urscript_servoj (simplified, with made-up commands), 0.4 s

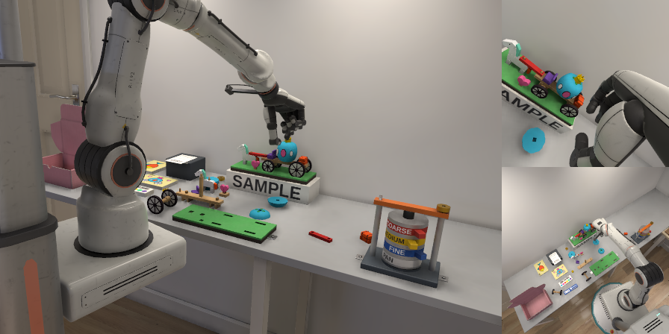R joints 2 7 110 -12 22 -13, 686 -20 223, 13 -18 -98, 99 14 10, 26, tips 23 34 154, 24 99 156, 9 62 105, -14 57 94, -30 55 85. Torso joints 462. Base. Camera -429 -768 532, 75 59 -28, 63 -78 5
servoj([0.0304, 0.1169, 1.9202, -0.2133, 0.3904, -0.2334])
rq_move(207)
set_thumb([0.023, 0.034, 0.154])
set_index([0.024, 0.099, 0.156])
set_middle([0.009, 0.062, 0.105])
set_ring([-0.014, 0.057, 0.094])
set_little([-0.030, 0.055, 0.085])
set_torso([0.462])
set_base([0.000, 0.000, 0.0000])

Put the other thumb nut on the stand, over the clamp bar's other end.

servoj([-0.1110, 0.1892, 1.8176, -0.0459, 0.4405, -0.5189])
set_thumb([0.023, 0.034, 0.155])
set_index([0.023, 0.099, 0.156])
set_base([0.000, 0.000, 0.0002])
